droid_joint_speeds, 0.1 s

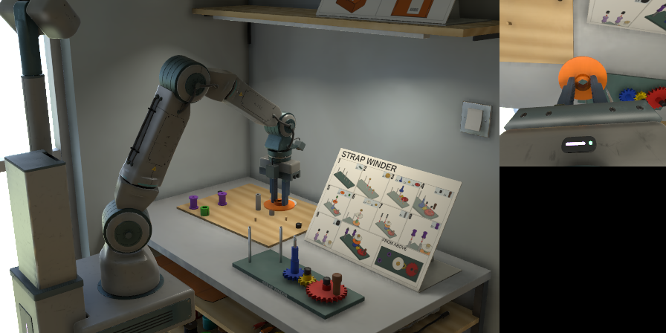R joints 24 20 24 106 -9 57 -8, 526 -33 158, 0 0 -100, 22 -98 0, 27. Torso joints 486. Base. Camera -577 -1307 793, 59 75 -30, 79 -62 -1

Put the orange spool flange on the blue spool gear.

[0.48, -0.28, -0.18, 0.28, 0.21, -0.03, -0.50, 0.80, 0.000, 0.000, 0.000, 0.00]
